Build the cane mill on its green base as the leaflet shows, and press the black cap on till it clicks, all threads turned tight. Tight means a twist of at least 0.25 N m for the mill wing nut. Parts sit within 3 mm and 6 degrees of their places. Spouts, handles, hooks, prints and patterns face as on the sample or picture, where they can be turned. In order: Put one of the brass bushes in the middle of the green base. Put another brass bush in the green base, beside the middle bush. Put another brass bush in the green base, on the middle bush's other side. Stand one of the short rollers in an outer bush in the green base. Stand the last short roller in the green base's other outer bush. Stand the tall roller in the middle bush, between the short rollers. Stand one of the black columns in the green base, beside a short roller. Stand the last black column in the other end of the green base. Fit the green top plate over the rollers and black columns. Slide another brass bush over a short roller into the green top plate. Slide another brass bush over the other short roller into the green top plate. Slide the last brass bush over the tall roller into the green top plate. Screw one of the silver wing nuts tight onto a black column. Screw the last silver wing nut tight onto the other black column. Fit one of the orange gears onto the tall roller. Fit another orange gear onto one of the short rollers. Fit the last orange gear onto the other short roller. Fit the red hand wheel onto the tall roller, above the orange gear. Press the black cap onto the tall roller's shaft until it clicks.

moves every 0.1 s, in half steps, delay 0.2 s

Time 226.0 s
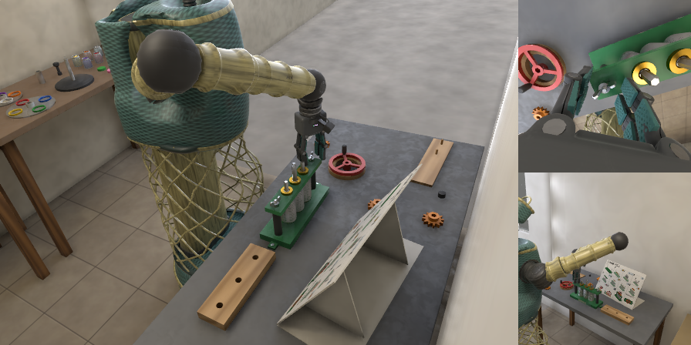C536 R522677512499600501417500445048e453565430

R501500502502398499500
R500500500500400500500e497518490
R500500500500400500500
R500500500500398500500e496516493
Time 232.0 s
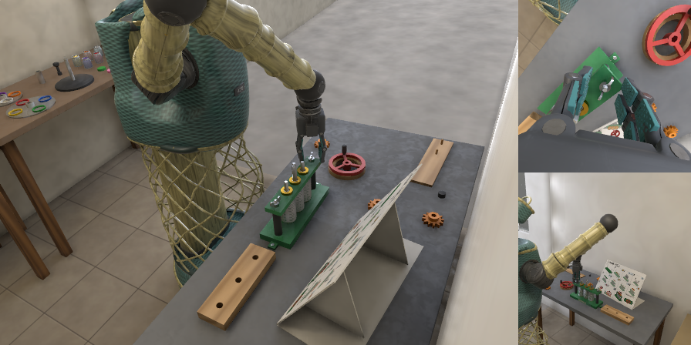C536 R522677512500600501598500521048e458541446

R501500502500394500500
R500500500500392500500e491534474
R498500501500392500500e491536474
R500500500500394500500
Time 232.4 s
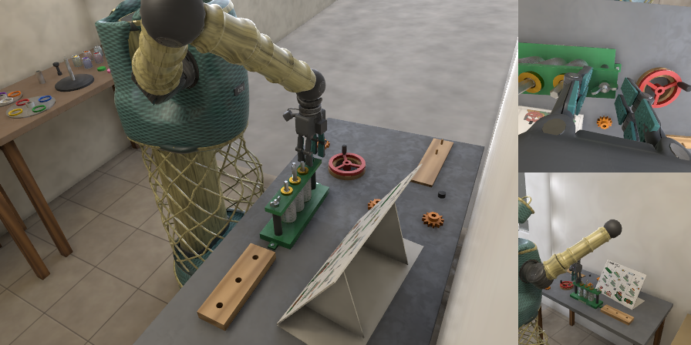C536 R522677512500600501553500585048e456548440

R500500500500394500500e495528481
R501500502500394500500
R498502501500394500500e496528483
R501500502500394500500e496528483
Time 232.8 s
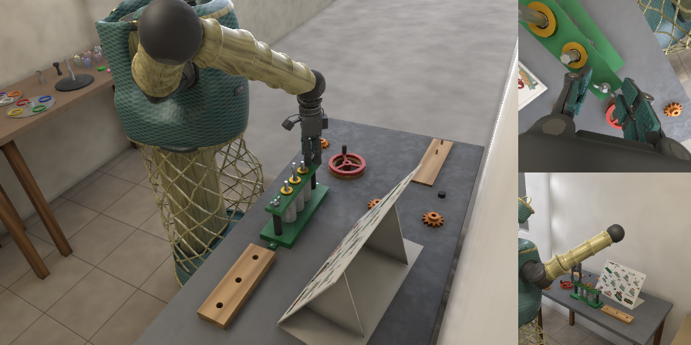C536 R522677512499600501477499597048e455554436

R500500500500394500500
R500500500500394500500e494522487
R500498503500394500500
R500500503500396500500e497522487
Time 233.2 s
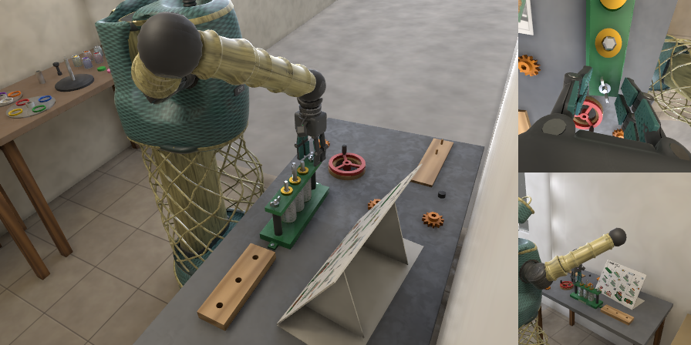C536 R522677512499600501410499543048e454559433

R500500500500398500500
R500500500500400500500e494520487
R501500502502400499500
R498500501500398500500e497520490
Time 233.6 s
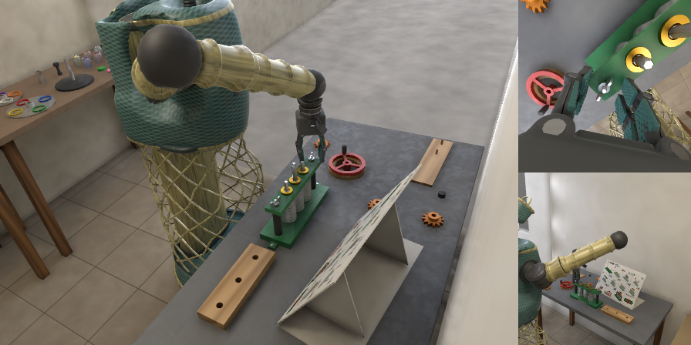C536 R522677512499600501402499478048e453564431

R500500500500398500500
R501500502500398500500e497518490
R501500502500398500500
R500500500500400500500e497518490
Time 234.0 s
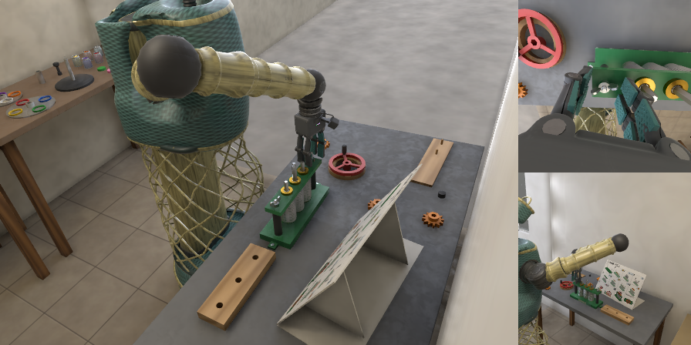C536 R522677512499600501444500417048e453567429

R500500500500400500500
R500500500502398499500e495514494
R500500503500410500500e496514493
R498500501500450500500
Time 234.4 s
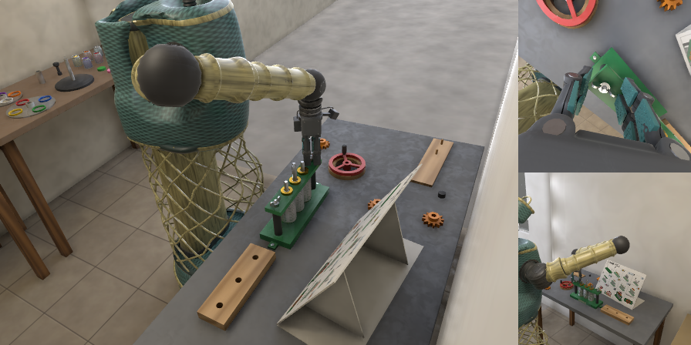C536 R522677512500600501517501401048e452570427

R500500500500484500500
hold
R501498502500500500460
R500498500500500500460
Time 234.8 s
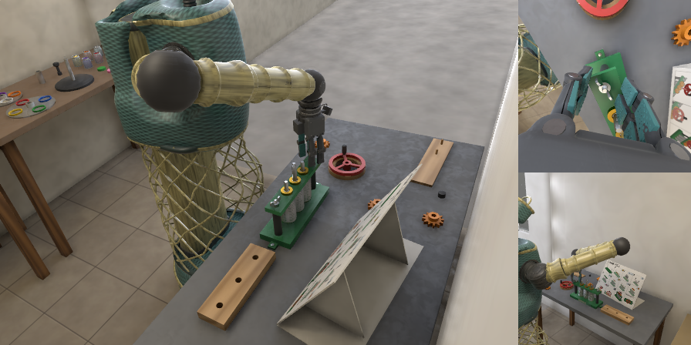C536 R522677512500600501539501408048e452572427

R500500500500502500460
R498500501500502500466
hold
hold
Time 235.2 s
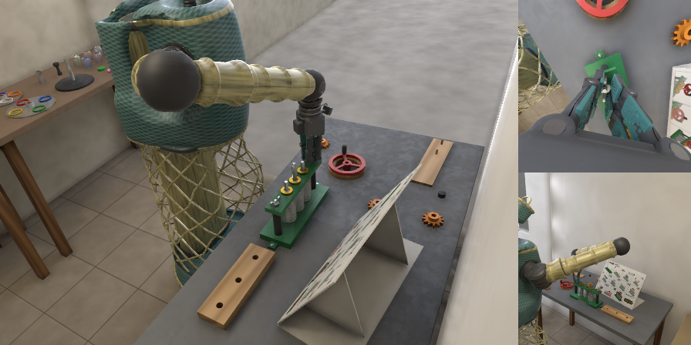C536 R522677512500600501538501408013e452572427

R500500500500512500500
R500500500500552500500e501490504
R500500500500588500500e502488506
R500500500500604500500e502488506
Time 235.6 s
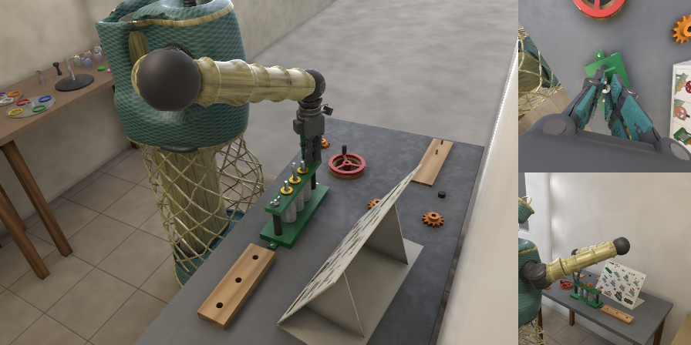C536 R522677512500600501523501403012e452571427

R500500500500606500500
R500498500501606502500e502484509
R500498500501606502500e501486507
R500498500498606501500e504486507
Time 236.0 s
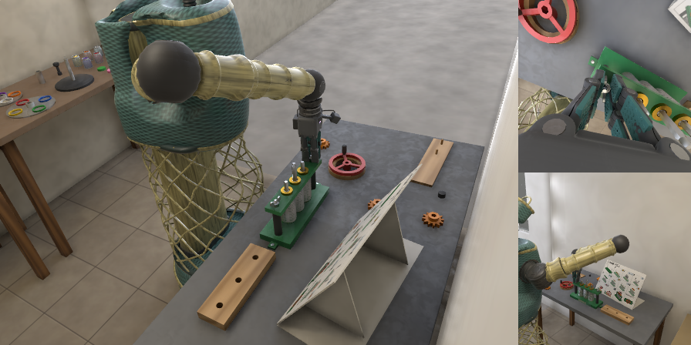C536 R522677512500600501448501415012e452567428

R500498500498606501500
R500498500498606501500e505480509
R500498500498606501500
R500498500501606502500e505480512
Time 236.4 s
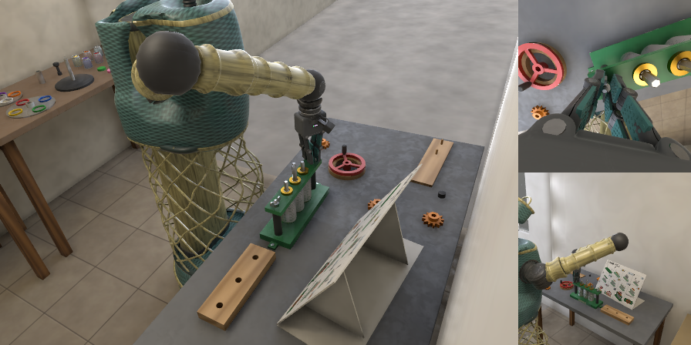C536 R522677512500600501403500477012e453564430

R500498500501606502500e502480512
R500498500500606503500e505482512
R500498500500594503500
R500498500500556500500
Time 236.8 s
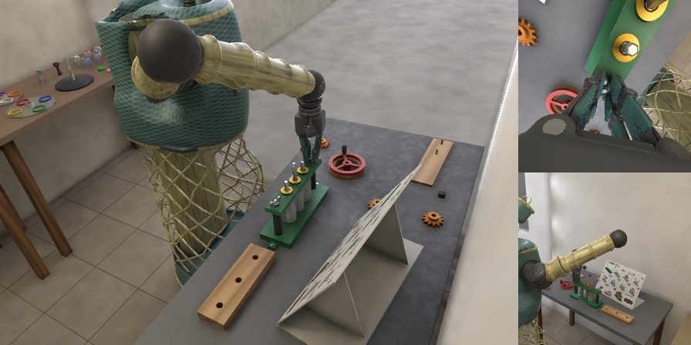C536 R522677512500600501415499553012e454560433

hold
hold
R500498500500504500520
hold
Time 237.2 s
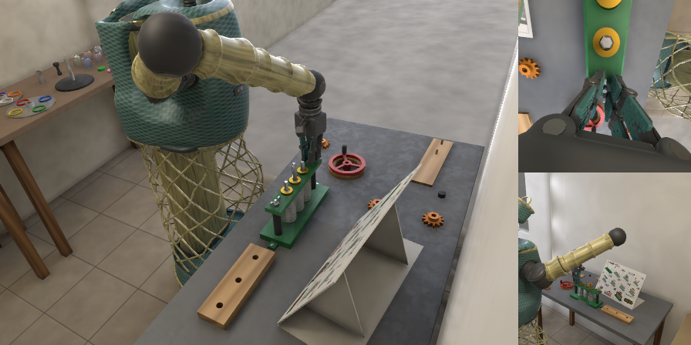C536 R522677512500600501429499571012e454558434

hold
hold
hold
hold
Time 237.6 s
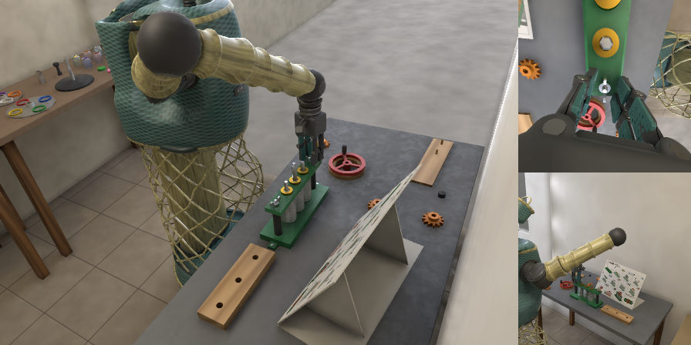C536 R522677512500600501430499572032e454558434

R498478501e489494499
R503454500e479486499
R516444492500502500500e477480503
R537450482500504500517e488484505
R563468469500508500500e508496506
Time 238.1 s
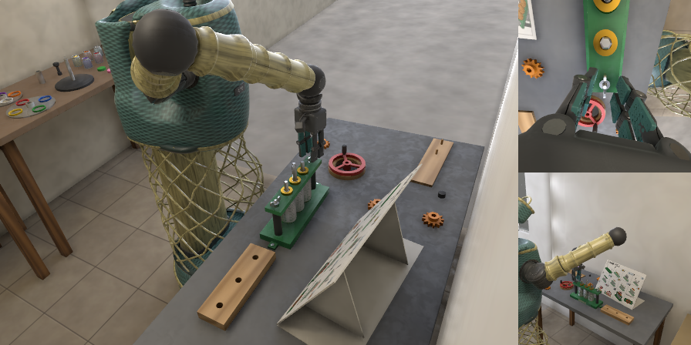C536 R523671511500600501430499572032e450555434

R581490460500510500500e529508507
R590510455498510501500e543520506
R590522455499510498500
R587536457499510498500
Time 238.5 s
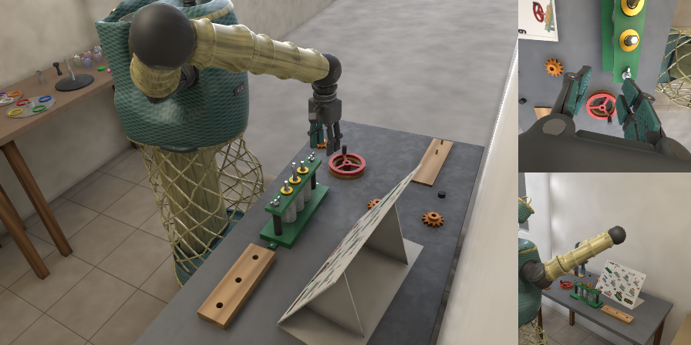C536 R537666504499600501435499576049e455556435

R583544460499508498500e556532508
R579554461499508498500e556542505
R575562462499508498500e555544507
R564572468499508498500e553546508
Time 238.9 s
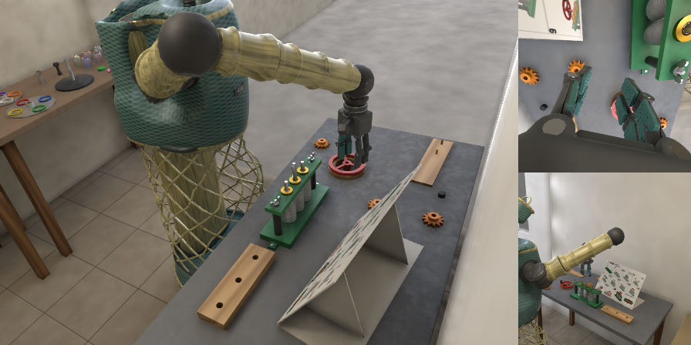C536 R555673495499600501440499580049e467563437

R552576475497506497500e550548508
R533570483
R515556493
R504532499
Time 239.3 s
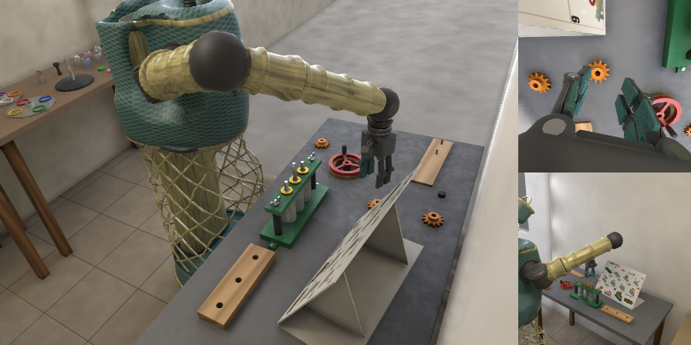C536 R568689488499600500444499583049e477573438

hold
hold
hold
R500506500498488501500
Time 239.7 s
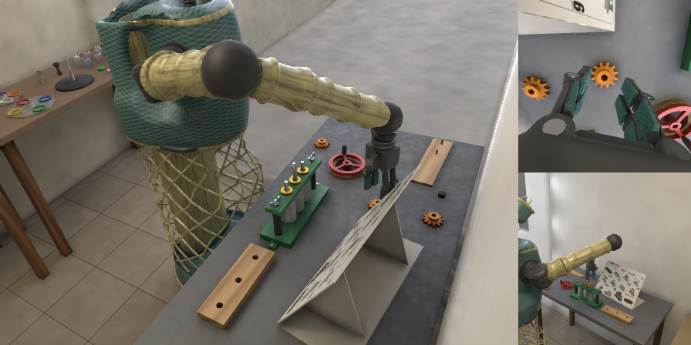C536 R569694488500600500444500583049e479574439

R500512500497474503500
R501514502497470503500e511516501
R501514502497470503500e508512501
R500514500495468504500e511510504
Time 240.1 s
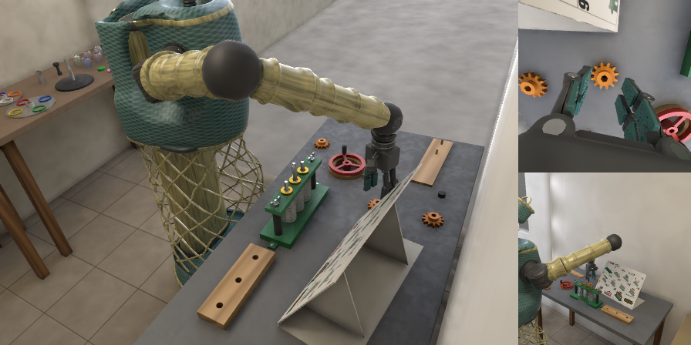C536 R569696488499600499435500576049e480576439

R500514500494468502500e511508504
R501514502495470504500e511508504
R500514503497470503500e511508504
R501516502497472503500e511510504
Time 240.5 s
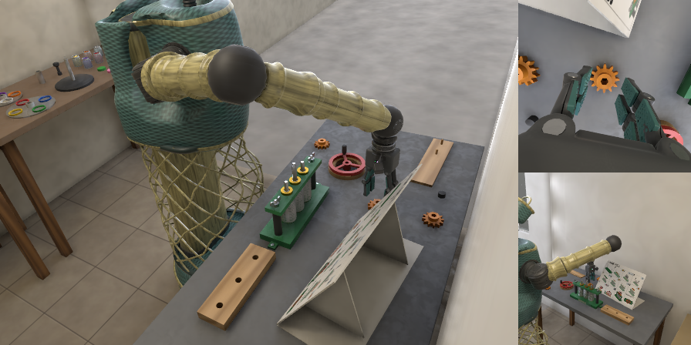C536 R570699488498600495419501559049e483578440

R500516500497476503500e511510504
R498524501497484503500e511514504
R498530501498494501500
R500522500
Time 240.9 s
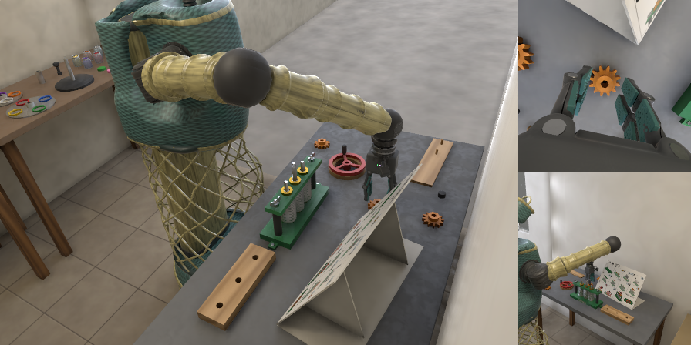C536 R570703488497600493409500542049e485580440

hold
hold
R500498503500500500460
R501500502500500500460
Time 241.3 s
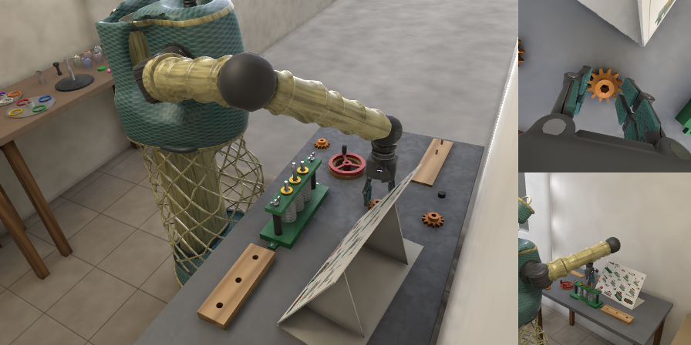C536 R570707488496600492409500541049e486582441

R500500500500500500460
R498500501500500500476
hold
hold
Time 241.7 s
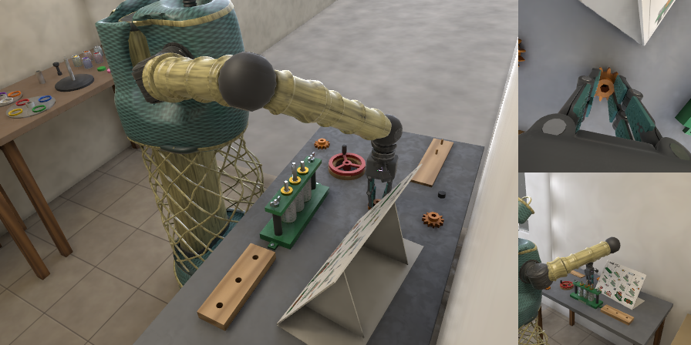C536 R570707488496600492409500541024e486582441

hold
R497474500
R493444501e476470493
R480416501e460454489
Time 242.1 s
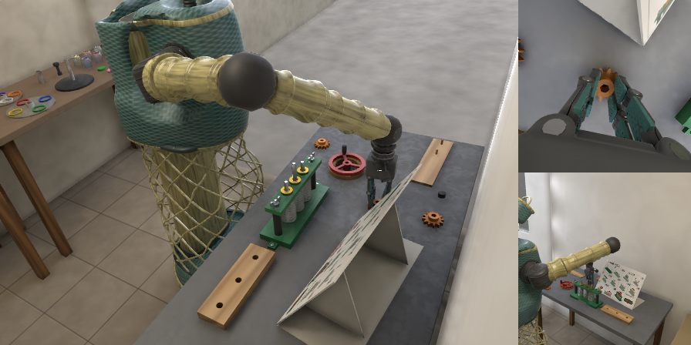C536 R569705488496600492409500541023e486581441

R464404501500498500500e447446486
R450402499501496502500e435442484
R440404500501496502500e425444481
R432410502501496502500e421448482
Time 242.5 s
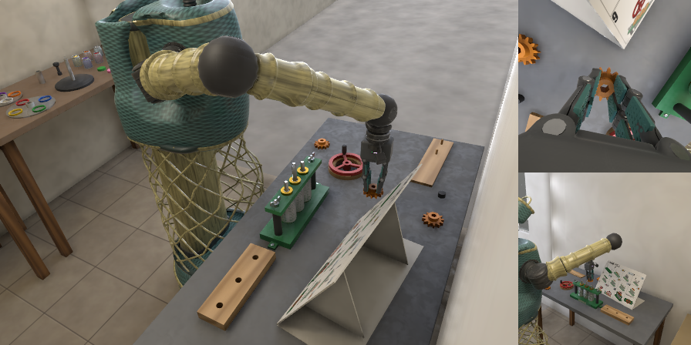C536 R563686488497600492408500539023e474570438

R426414501500496503500e418454482
R420420501500494503500e416460483
R416424499501494502500e408464482
R411430498501494502500e402470482
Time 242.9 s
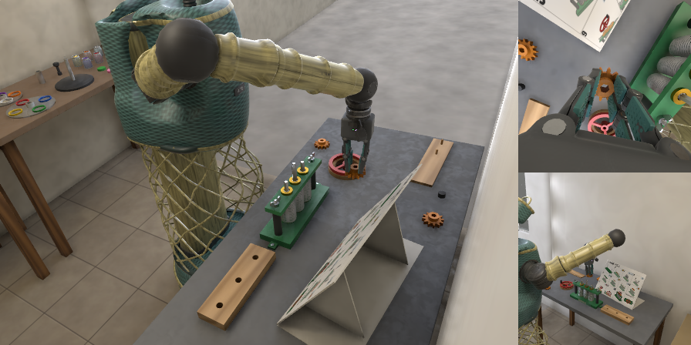C536 R547667488497600492407500536023e456560434

R406434499500494503500e401478483
R403442499500494503500e399486484
R402454500500494503500e398496483
R402476500501494502500e405508482
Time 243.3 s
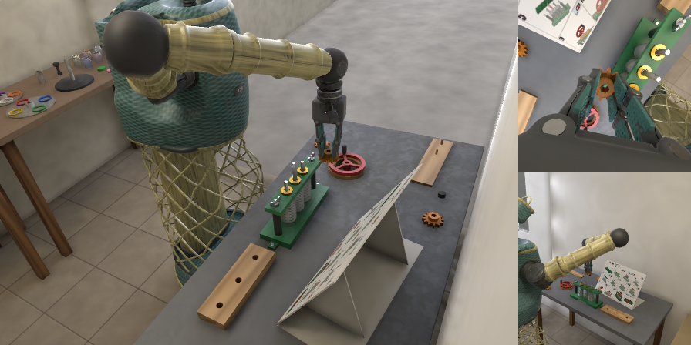C536 R527653488498600492405500531023e434555430

R409500500501494502500e419520484
R439526501e453524484
R467542501500498503500e488522489
R490530500
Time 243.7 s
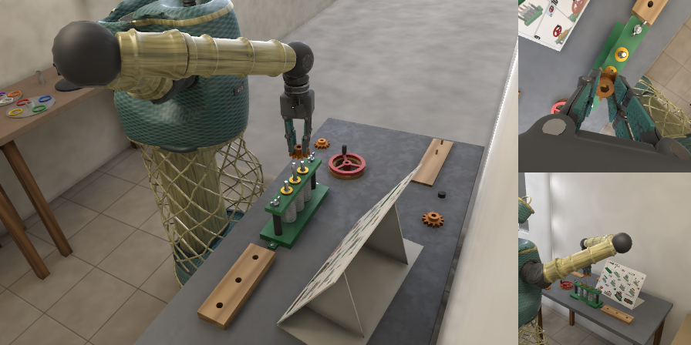C536 R509652488498600493404500528023e417558426

hold
R498498501
hold
R501502502
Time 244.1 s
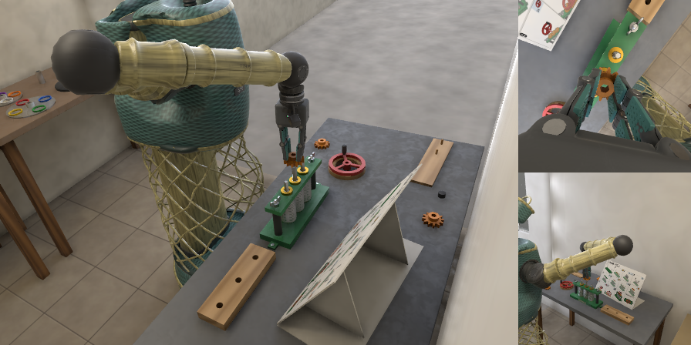C536 R508656488497600493404499527023e418559425

R503510500
R502518499
R500524500
R500526500
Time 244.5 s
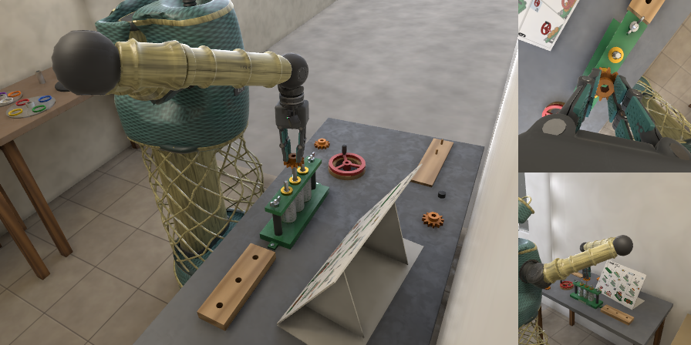C536 R508659487497600493404499527023e419560425

R501516502
hold
hold
hold
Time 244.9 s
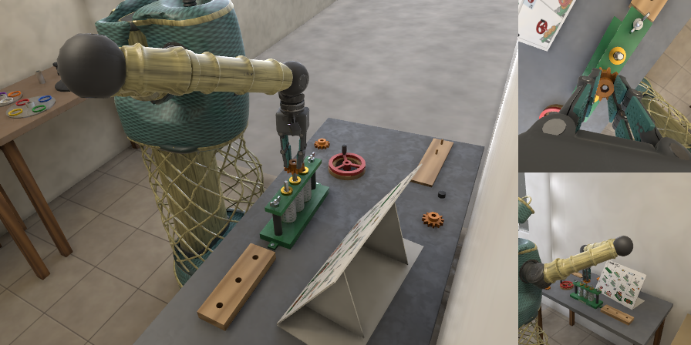C536 R508662487497600493404499527023e420561425

hold
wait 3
R500514503
R500530503e513516494
R501540502
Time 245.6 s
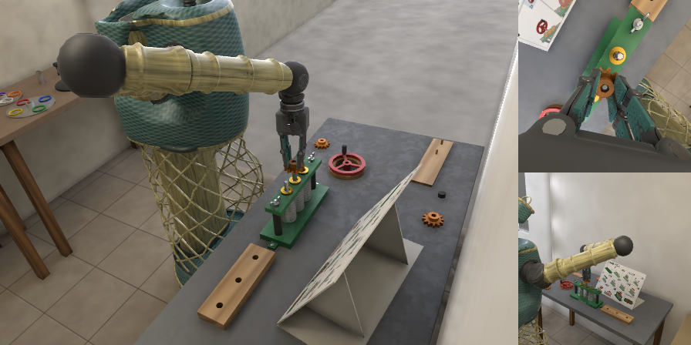C536 R508663487497600493404499527023e421561425

R501538502
R501530502
R500520503
R498510501
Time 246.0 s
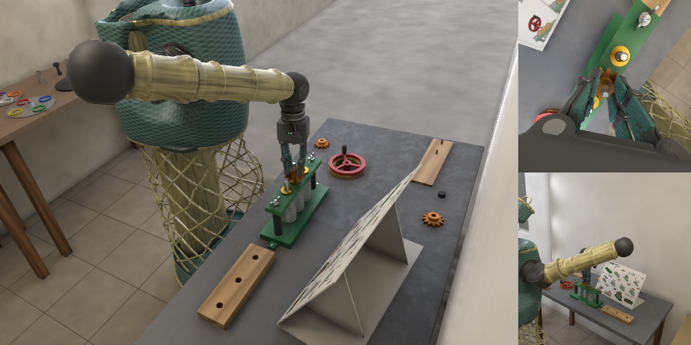C536 R508671488497600493404499527023e424564424

hold
hold
hold
R501500502500500500513
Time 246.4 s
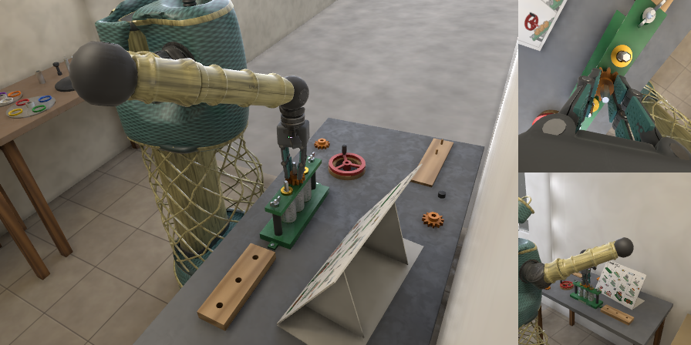C536 R508672488497600492404500527023e425565423

hold
hold
hold
hold
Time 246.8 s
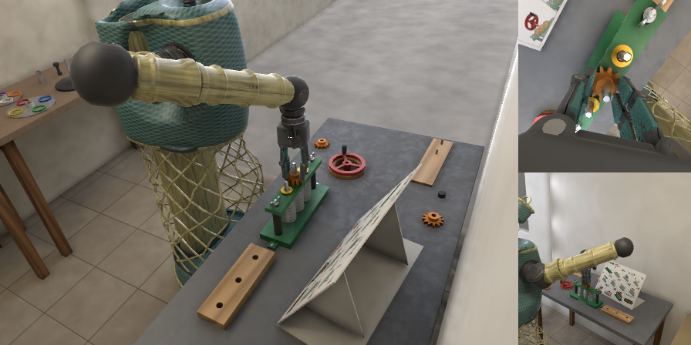C536 R508672488497600493404500527037e425565423

hold
Re502490506
Re507464518
Re514442530
Re516434536
Re519434539
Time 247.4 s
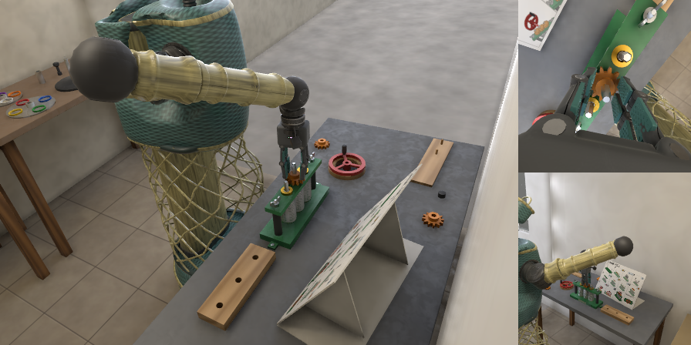C536 R508673488498600493404500527037e426558427

R500498500e520434543
Re521434545
Re524436548
Re525438552
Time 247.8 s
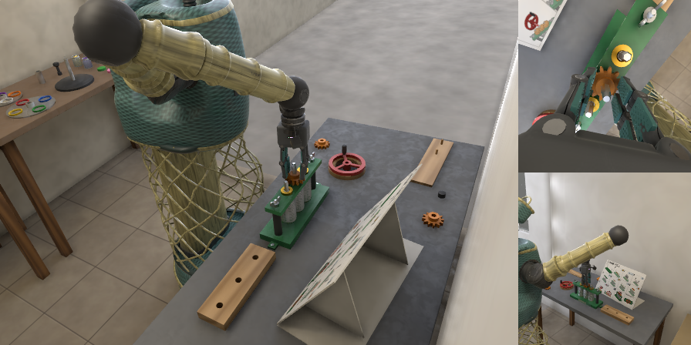C536 R508673488497600493404500527037e431544436

Re527440555
R500498500e527440558
Re528442560
Re530448561
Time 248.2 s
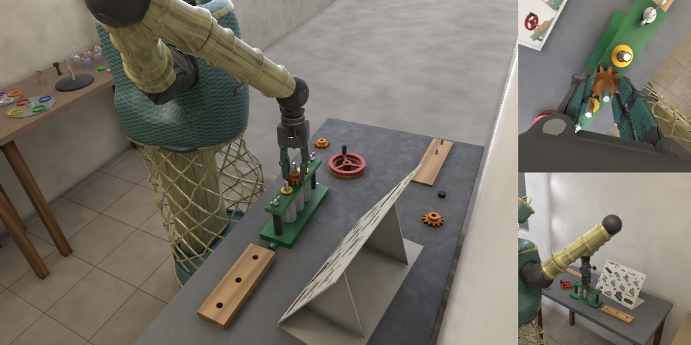C536 R508672488497600493404499527037e436531447

Re527456555
hold
hold
hold
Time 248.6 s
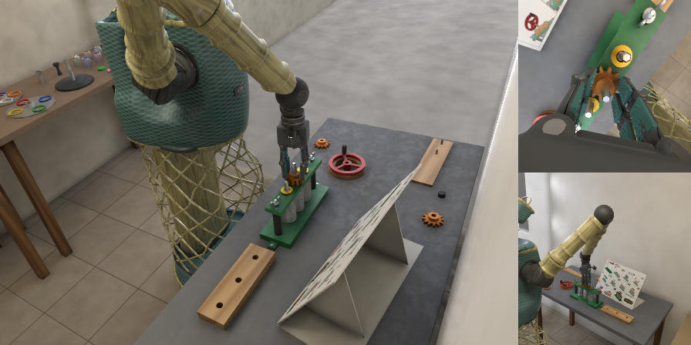C536 R508672488497600493404499527037e441522458

hold
hold
R501476502
R500450500
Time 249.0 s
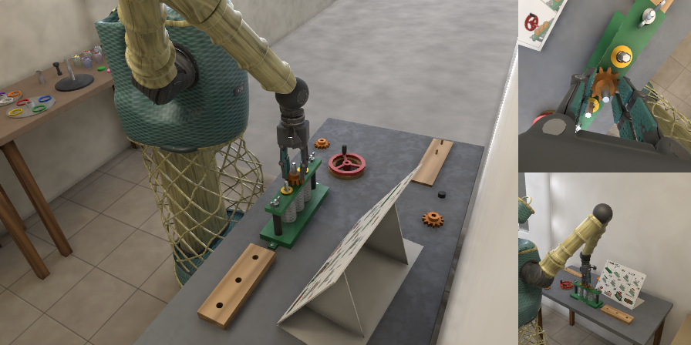C536 R508672488497600493404499527037e441522458

R500432500
R507430505
R532444517500502500500
R558464530501504502513
